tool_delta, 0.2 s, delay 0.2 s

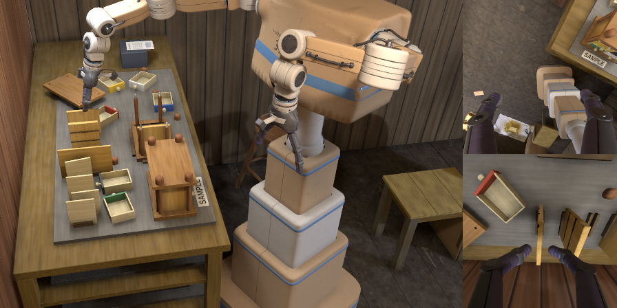R -448 1058 1620, -25 97 -6, 22 0 -97, 26, tips 0 -22 146, 0 21 146. L 162 883 1154, 0 100 0, -66 0 75, 126, tips 0 75 146, 0 -74 147. Base. Camera 1205, 3 61 79, 100 -4 0

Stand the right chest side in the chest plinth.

R499500521500500500501t500499500i500500500 L500500500500500500500 B500500500
